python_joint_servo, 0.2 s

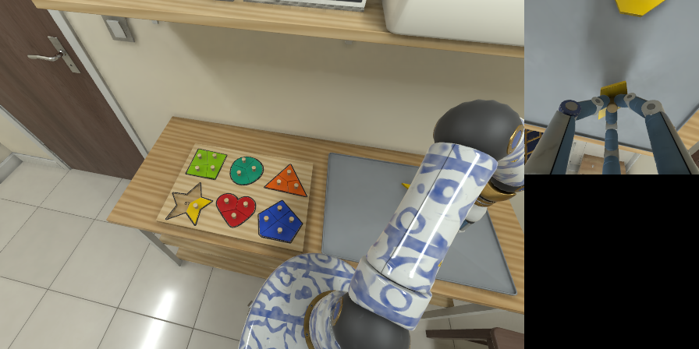R joints 15 48 -39 97 39 49 31, 422 -332 831, 0 0 -100, -21 -98 0, 8, tips 0 -12 146, 11 6 146, -10 6 145. Torso joints 513. Base. Camera 11 164 1526, 56 11 -82, 20 -98 0
arm.servo_j([0.262, 0.846, -0.680, 1.695, 0.680, 0.854, 0.537])
arm.gripper.move(0.008)
arm.move_thumb(0.000, -0.012, 0.146)
arm.move_index(0.011, 0.006, 0.146)
arm.move_middle(-0.010, 0.006, 0.145)
torso.move(0.513)
base.move(0.000, 0.000, 0.000)

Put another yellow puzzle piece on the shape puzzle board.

arm.servo_j([0.174, 0.741, -0.659, 1.829, 0.624, 0.793, 0.437])
arm.gripper.move(0.000)
arm.move_thumb(0.000, -0.006, 0.142)
arm.move_index(0.003, 0.002, 0.141)
arm.move_middle(-0.002, 0.001, 0.140)
